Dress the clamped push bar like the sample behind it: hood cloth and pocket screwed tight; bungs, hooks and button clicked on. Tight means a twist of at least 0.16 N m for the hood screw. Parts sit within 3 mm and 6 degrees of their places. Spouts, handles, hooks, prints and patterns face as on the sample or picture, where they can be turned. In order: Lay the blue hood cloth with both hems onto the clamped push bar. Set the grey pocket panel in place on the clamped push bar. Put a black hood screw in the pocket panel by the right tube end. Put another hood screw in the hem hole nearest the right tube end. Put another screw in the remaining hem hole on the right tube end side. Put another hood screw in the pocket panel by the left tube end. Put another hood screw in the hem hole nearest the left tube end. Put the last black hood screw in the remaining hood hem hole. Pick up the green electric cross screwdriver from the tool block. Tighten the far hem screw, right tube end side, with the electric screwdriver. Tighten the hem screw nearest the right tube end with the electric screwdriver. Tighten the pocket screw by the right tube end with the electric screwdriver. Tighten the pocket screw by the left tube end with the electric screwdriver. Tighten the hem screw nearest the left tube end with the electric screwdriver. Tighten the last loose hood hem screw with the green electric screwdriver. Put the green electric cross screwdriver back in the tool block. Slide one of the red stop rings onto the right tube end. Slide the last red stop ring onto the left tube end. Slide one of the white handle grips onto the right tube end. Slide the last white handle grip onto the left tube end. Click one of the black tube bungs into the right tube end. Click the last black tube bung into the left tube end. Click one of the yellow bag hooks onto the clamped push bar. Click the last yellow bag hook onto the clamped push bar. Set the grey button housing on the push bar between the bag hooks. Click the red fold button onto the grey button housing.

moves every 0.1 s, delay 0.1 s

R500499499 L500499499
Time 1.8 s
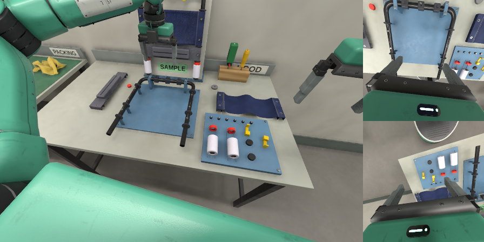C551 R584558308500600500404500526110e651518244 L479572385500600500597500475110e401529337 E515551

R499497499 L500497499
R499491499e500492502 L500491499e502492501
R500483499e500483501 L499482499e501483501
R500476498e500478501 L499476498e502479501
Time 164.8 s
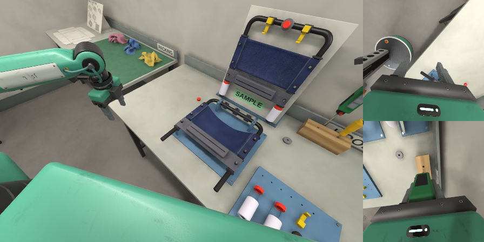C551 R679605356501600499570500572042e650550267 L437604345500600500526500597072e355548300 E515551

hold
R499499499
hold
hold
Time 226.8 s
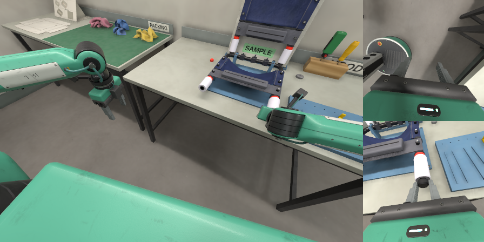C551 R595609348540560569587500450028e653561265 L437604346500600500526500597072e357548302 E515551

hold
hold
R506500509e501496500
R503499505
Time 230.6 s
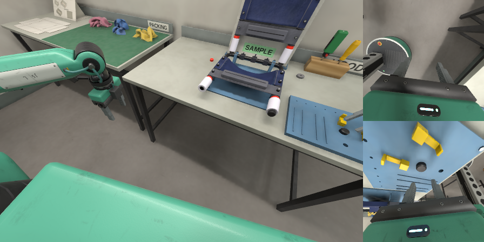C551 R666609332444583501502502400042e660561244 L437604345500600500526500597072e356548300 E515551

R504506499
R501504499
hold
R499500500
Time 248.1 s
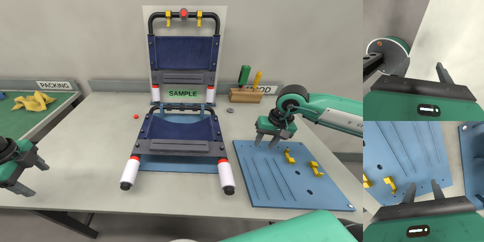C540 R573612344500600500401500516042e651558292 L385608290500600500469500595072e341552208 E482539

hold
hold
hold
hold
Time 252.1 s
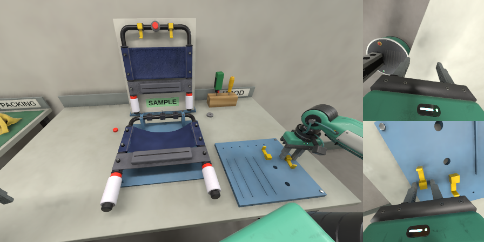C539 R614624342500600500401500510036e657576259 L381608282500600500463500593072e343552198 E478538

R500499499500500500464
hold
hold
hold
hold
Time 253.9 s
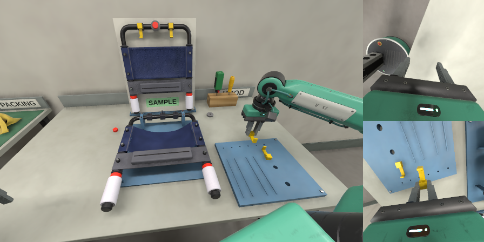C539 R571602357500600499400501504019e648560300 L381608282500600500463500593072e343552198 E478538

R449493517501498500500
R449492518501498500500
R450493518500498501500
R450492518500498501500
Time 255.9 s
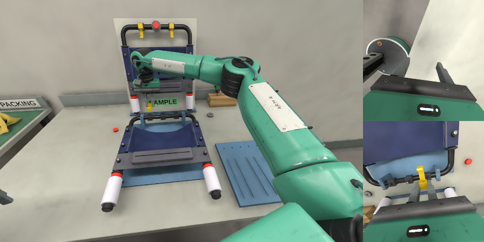C539 R461594395500600499401500490019e546540352 L382609282500600500463500593072e344552197 E478538

R497513502
R500508501
R502504500
R502502499
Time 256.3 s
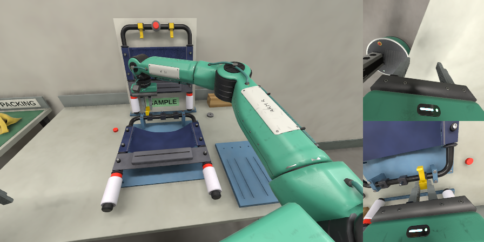C539 R458600397500600500401500489019e541543352 L382609282500600500463500593072e344552197 E478538

hold
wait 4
R502499500
R503499500
hold
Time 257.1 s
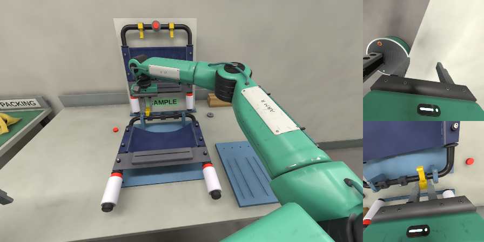C539 R458600397500600500401500489019e542543352 L382609282500600500463500593072e344552197 E478538

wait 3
R501499499
hold
hold
R501505499
R501512498499499501500
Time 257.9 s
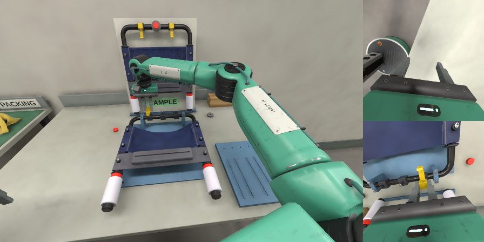C539 R459601397500600500401500489019e542544352 L382609282500600500463500593072e344552197 E478538

R501514499
R501512500
R501511499
R501512498
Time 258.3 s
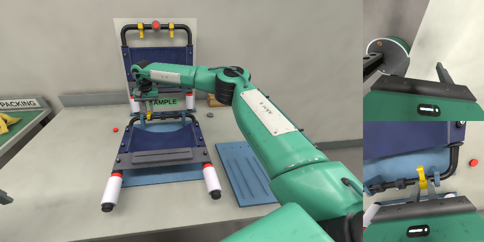C539 R458606397500600499401499488019e542547353 L382609282500600500463500593072e344552197 E478538

R501512498
R501516498
R501517498
hold
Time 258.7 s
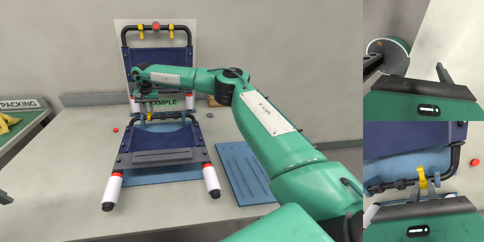C539 R458607398499600500401499488019e541548354 L381609282500600500463500593072e343553198 E478538

hold
R501511498
R501506498
R501501498
R501497498
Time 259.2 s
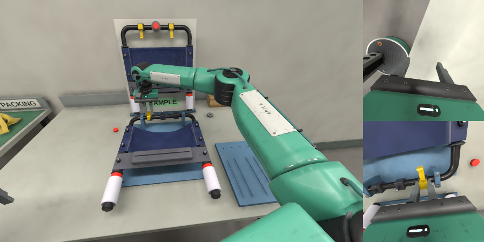C539 R458607397500600500401500488019e542547353 L381609282500600500463500593072e343552198 E478538

R501496498
R501496498499500500500
hold
hold
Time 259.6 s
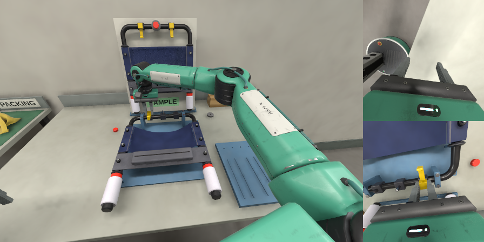C539 R459607397500600500401500488019e542547352 L382609281500600500463500593072e344552197 E478538

R501497498499500500517
R501499498
hold
hold
hold
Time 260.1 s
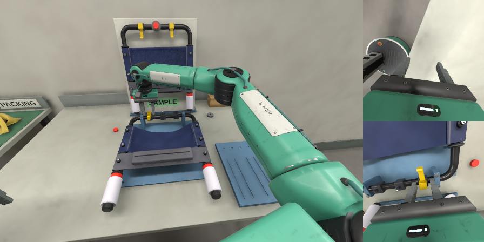C539 R458607397500600499401500488036e542547353 L382609282500600500463500593072e344552197 E478538

hold
hold
hold
R502489499
R504477498500503500500
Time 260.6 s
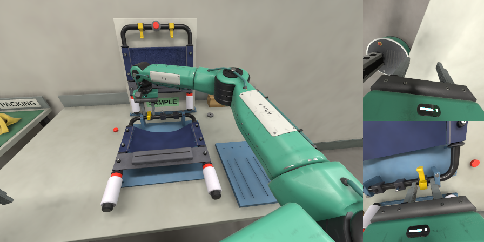C539 R458607397500600499401500488036e542547353 L382609282500600500463500593072e344552197 E478538

R513469495500512501500
R524469490500521501500e525480500
R534480487500526500500e535483500
R540493484500528500500e542490500
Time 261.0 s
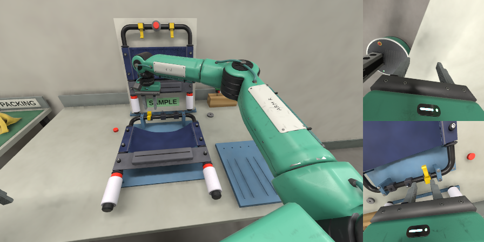C539 R466594394499600499401499511036e553538352 L382609282500600500463500593072e344552197 E478538

R542501483500528500500
R542503482500528500500
R543504481499528500500
R543504482499528500500
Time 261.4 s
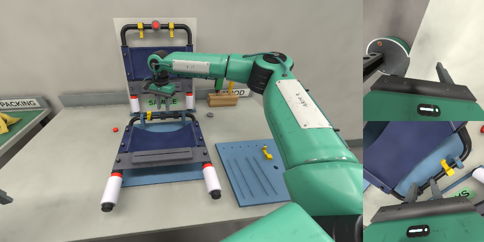C539 R484595386499600500414499552036e574536351 L381608282500600500463500593072e344552197 E478538

R544504482499529500500
R543504482499528499500e540498488
R543503482500528499500e539497486
R543503482500528500500e539501485
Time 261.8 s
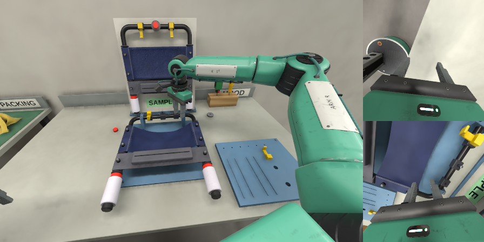C539 R502597379499600500444500583036e594535345 L381608282500600500463500593072e343552197 E478538

R543504482500528500500e540503483
R543504482499529500500
R543504482499529500500
R542504482500528499500
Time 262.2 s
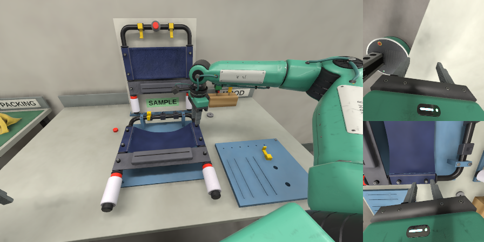C539 R519599372499600500480500598036e608537339 L381609282500600500463500593072e343552197 E478538

R542504482500528499500
R542504482499528500500
R543503482499528500500
R543503482500528499500e533513469
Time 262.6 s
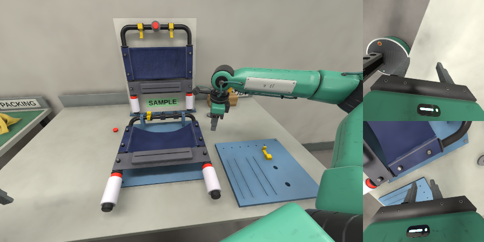C539 R538601364499600500524500597036e625542327 L381609282500600500463500593072e343552197 E478538

R542504482500528499500
R542504482500528500500
R543504482499528500500
R542504481499528499500
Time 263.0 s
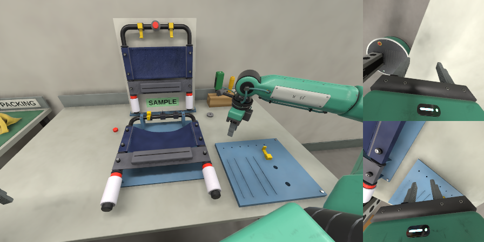C539 R559602356499600500567500575036e643554308 L381608282500600500463500593072e343552197 E478538

R542504481500528499500
R539504483500526500500
R525502489499516500500
R508500496499505499500
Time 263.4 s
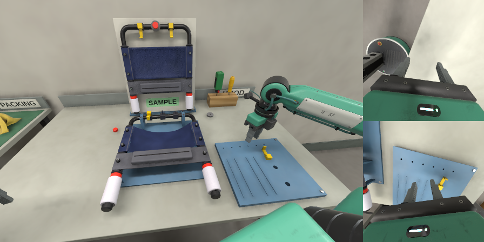C539 R575604349499600501589501545036e650563294 L381608282500600500463500593072e343552198 E478538

hold
hold
hold
hold
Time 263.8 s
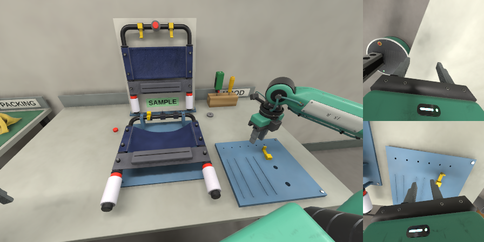C539 R577604349500600500591500541036e651564293 L381608282500600500463500593072e343552198 E478538

hold
R499499499
hold
hold
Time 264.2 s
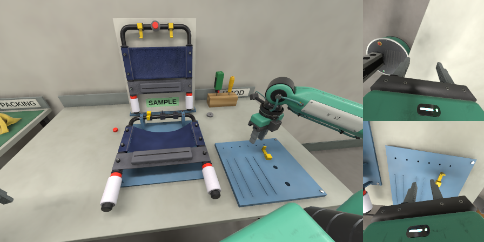C539 R577604348500600500591500541036e651564293 L381608282500600500463500593072e343552198 E478538

hold
R518502491500512500500
R535506484500524500500
R536512483500526500500e509528463
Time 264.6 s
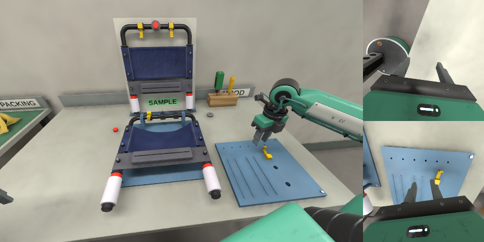C539 R585606345500600500597500524036e654569284 L381608282500600500463500593072e343552197 E478538

R527518488500523500500
R517519493500516500500
R509516495500510499500
R504510497500505499500
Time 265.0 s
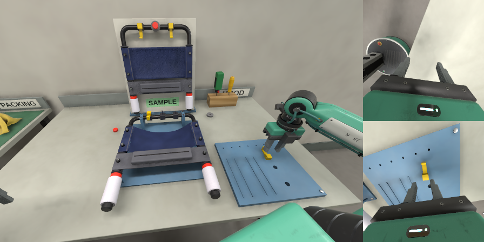C539 R593614342500600500600500498036e655576274 L381608282500600500463500593072e343552198 E478538

R502506498500502500500
R501504499
R500502500
hold
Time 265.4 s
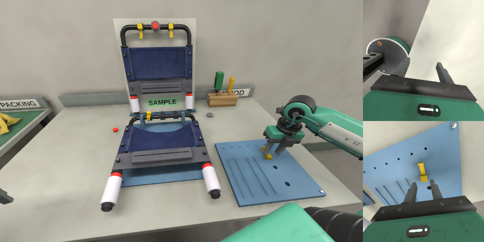C539 R593616342500600500600500496036e656576273 L381608282500600500463500593072e343552198 E478538

hold
R500499499
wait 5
R501507501
R502515503501501500500
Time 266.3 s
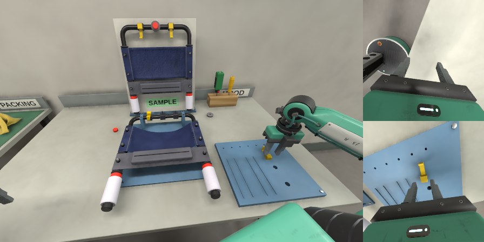C539 R593616342500600500600500496036e656576273 L381608282500600500463500593072e343552198 E478538

R502517502e500502498
R501514499e499504499
R500508499
R500502499
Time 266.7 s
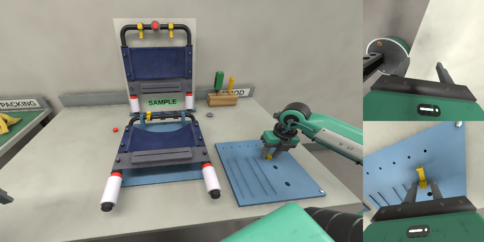C539 R594623343500600500600500495036e656577272 L381608282500600500463500593072e343552198 E478538

hold
R500499499500500500464
hold
hold
